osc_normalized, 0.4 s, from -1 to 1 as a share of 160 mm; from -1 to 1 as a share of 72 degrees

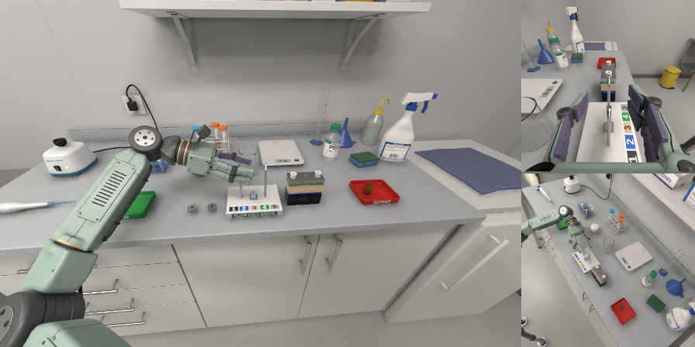R 663 -169 130, -29 -90 -33, -95 31 0, 63. Base. Camera 237 -34 420, 76 -32 -57, -39 -92 0

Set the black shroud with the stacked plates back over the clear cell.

[-0.048, -0.143, 0.263, 0.186, -0.060, -0.001, -0.04, 0.000, 0.000, 0.000]
